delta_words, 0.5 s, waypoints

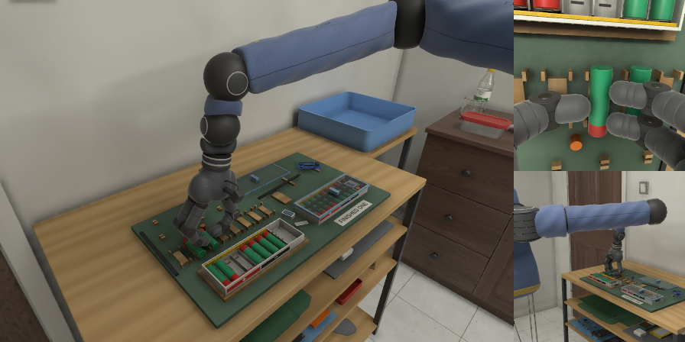R -110 491 545, -15 98 -14, -72 -21 -66, 14, tips 0 -19 159, 15 17 161, -15 17 160. Base. Camera 520, 0 50 87, 100 -1 0

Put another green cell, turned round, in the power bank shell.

R right 0 close 14t500506497i500495498m500495498 B500500500
